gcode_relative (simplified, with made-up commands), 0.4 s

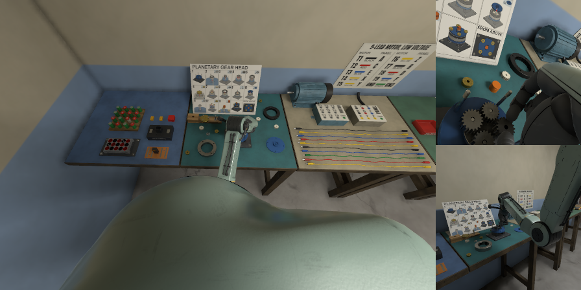R 539 -334 966, 5 -3 -100, 47 -88 5, 9, tips 23 35 129, 25 73 132, 8 54 77, -13 51 68. Base. Camera 94 -23 1712, 48 -17 -86, -33 -94 0

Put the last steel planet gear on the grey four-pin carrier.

G91 G1 X0.3 Y-0.1 Z-2.4 A0.0 B0.0 C0.0 S0.0
